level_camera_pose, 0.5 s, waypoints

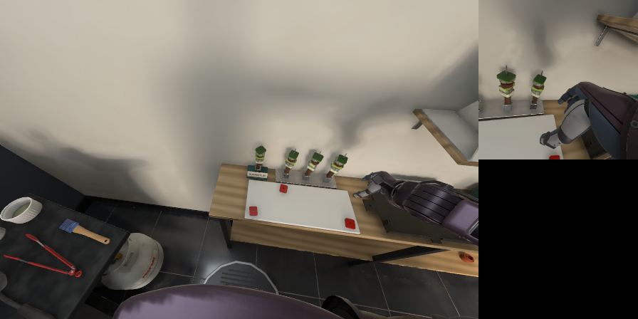R 380 453 247, -23 94 25, 68 -3 73, 41, tips 13 2 105, 12 76 105, 6 37 62, -8 34 55, -18 33 50. Base. Head 8 52. Camera 650, 0 79 62, 100 0 0
R595613312477594525568497573041t500500500i500500500m500500500r500500500l500500500 B500500500 E500500

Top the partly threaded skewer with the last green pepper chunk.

R592612305476594525568497574041t500501500m500500499
